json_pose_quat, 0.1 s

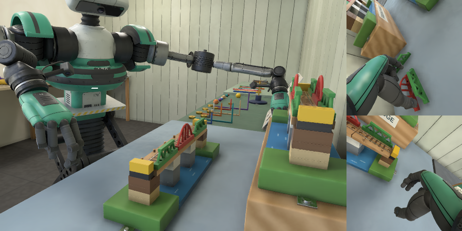R 471 -287 124, 1 0 -100, 98 20 1, 50, tips 15 14 125, 24 80 125, 6 79 125, -10 40 66, -22 39 60. L 577 507 64, 18 8 -98, -38 93 1, 58, tips 15 3 124, 15 -96 125, 6 -43 74, -10 -40 66, -21 -39 60. Base. Camera 972 -465 331, -69 68 -23, 70 72 2
{"right": {"position": [0.471, -0.287, 0.124], "rotation": [0.004, 0.631, 0.776, 0.004], "gripper": 0.050, "thumb": [0.015, 0.014, 0.125], "index": [0.024, 0.080, 0.125], "middle": [0.006, 0.079, 0.125], "ring": [-0.010, 0.040, 0.066], "little": [-0.022, 0.039, 0.060]}, "left": {"position": [0.577, 0.507, 0.064], "rotation": [0.098, -0.192, 0.976, 0.022], "gripper": 0.058, "thumb": [0.015, 0.003, 0.124], "index": [0.015, -0.096, 0.125], "middle": [0.006, -0.043, 0.074], "ring": [-0.010, -0.040, 0.066], "little": [-0.021, -0.039, 0.060]}, "base": [0.000, 0.000, 0.000]}

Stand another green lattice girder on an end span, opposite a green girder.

{"right": {"position": [0.472, -0.287, 0.124], "index": [0.024, 0.079, 0.126]}, "left": {"position": [0.578, 0.505, 0.049], "rotation": [0.097, -0.191, 0.977, 0.020], "gripper": 0.053, "thumb": [0.015, 0.001, 0.124], "index": [0.015, -0.094, 0.125], "middle": [0.006, -0.044, 0.074], "ring": [-0.010, -0.041, 0.066], "little": [-0.021, -0.039, 0.059]}}
